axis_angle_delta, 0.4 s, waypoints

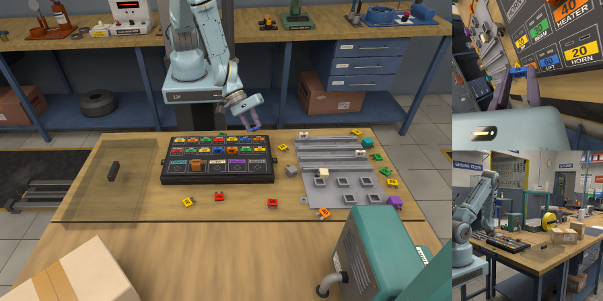R 502 242 941, 57 39 -72, -20 -79 -59, 26. Base. Camera 1229 185 1485, -75 -3 -66, 1 100 -5

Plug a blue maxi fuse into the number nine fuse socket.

position: 0.6 -1.5 0.3; rotation: -0.62 -0.78 0.02 17.9; gripper: 1.6
base: 0.0 0.0 0.0
